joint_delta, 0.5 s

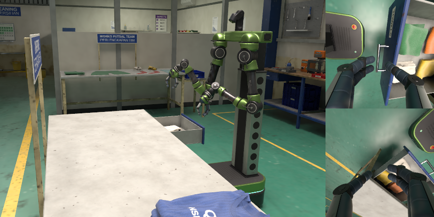R joints 15 6 142 -13 -98 -159, 470 -340 988, 25 0 -97, -74 64 -19, 34, tips 0 -26 146, 12 26 146, -12 25 147. L joints -56 -19 133 -40 -82 -130, 328 19 819, 18 0 -98, 98 0 18, 23, tips 0 21 145, 12 -19 146, -12 -20 147. Torso joints 546. Base. Camera 1407 2205 1441, -31 -92 -23, -95 32 1

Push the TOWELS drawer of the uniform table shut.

R500500500500500500499t500500500i500500500m500500500 L432496427412540608501t500500500i500500500m500500500 B500500500
